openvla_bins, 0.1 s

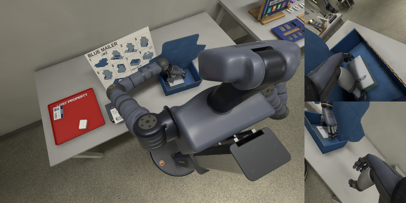R 502 -227 862, 1 38 92, -69 -67 28, 38, tips 15 20 124, 21 73 125, 4 73 125, -12 74 122, -27 76 109. L 164 -155 984, 1 38 92, -95 30 -12, 96, tips 15 19 119, 21 -114 120, 4 -113 122, -12 -114 117, -27 -107 100. Base. Camera 880, -1 -38 -92

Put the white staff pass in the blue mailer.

128 128 128 128 128 128 101 128 128 128 128 128 128 128 128 128 128 128 128 128 128 128 127 122 114 128 128 128 255 128 128 128 128 128 128 128 128 128 128 128 128 128 128 128 128 128 128
